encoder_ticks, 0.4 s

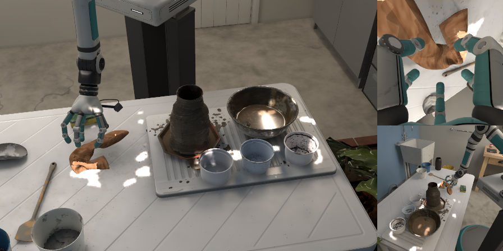R joints -23 51 120 -1 -26 37, 557 214 51, 52 22 -83, 85 -28 45, 86, tips 0 -52 147, 47 -15 146, 30 40 146, -29 41 147, -47 -15 147. Torso joints 717. Camera 1215 1132 1051, -60 -45 -66, -59 81 -2
1786,2632,3416,2039,1753,2465,86,0,-52,147,47,-15,146,30,40,146,-29,41,147,-47,-15,147,717

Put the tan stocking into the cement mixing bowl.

1788,2662,3395,2038,1743,2466,71,0,-44,147,39,-13,147,25,34,146,-25,35,147,-39,-13,147,717
